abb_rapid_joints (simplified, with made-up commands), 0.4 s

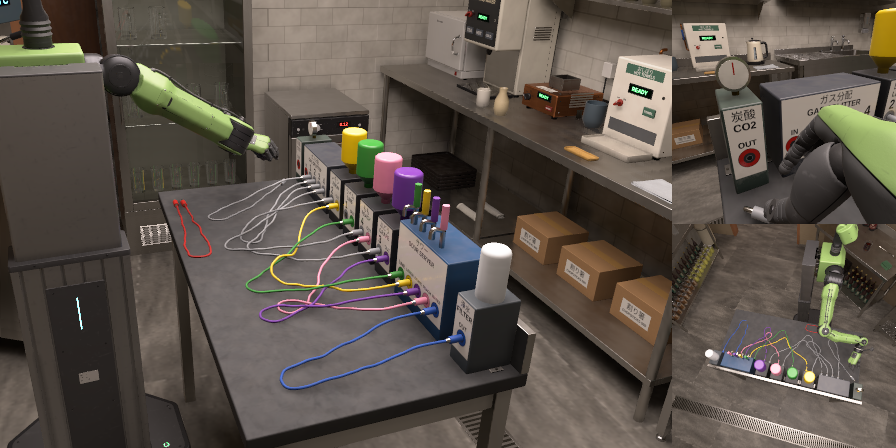R joints -9 58 93 -96 147, 355 -654 111, 34 -52 -78, -67 -72 18, 17, tips 15 24 125, 16 69 126, 6 43 74, -10 40 66. Torso joints 779. Base. Camera -1624 1 845, 82 -38 -42, -40 -92 4
MoveAbsJ [-9.4,58.1,93.1,-95.8,146.6], v10, fine, tool0;
g_MoveTo 17.1;
Set_thumb [15.1,24.0,124.7];
Set_index [15.6,69.2,125.6];
Set_middle [6.1,43.1,74.4];
Set_ring [-9.8,40.1,65.8];
Set_torso [778.7];
Set_base [0.0,0.0,0.0];

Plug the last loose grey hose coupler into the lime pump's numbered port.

MoveAbsJ [-10.1,54.5,85.8,-88.5,151.7], v150, fine, tool0;
g_MoveTo 16.7;
Set_thumb [15.2,23.9,124.8];
Set_index [15.5,69.1,125.6];
Set_middle [6.1,43.2,74.6];
Set_ring [-9.9,40.2,65.8];
